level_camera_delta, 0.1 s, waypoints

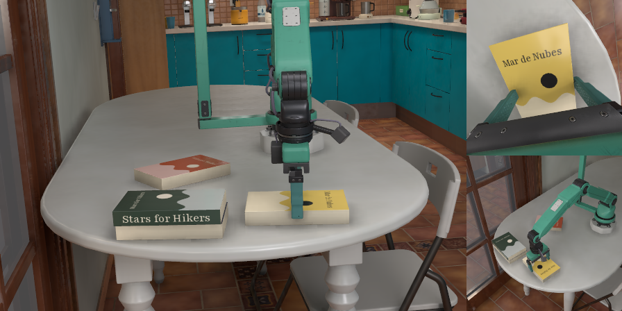R 103 386 1220, 1 99 11, -7 11 -99, 110. Camera 420, -1 24 97, 100 4 0

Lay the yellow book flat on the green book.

R500514506500500500494
